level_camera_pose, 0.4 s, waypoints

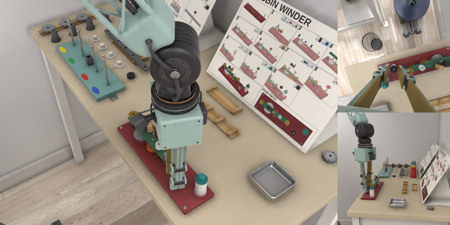R 7 712 508, 0 100 0, -19 0 98, 34. Camera 1602, -1 71 70, 100 1 0
R502678377500600500481500598034

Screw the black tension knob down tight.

R502678377500600500465500594040
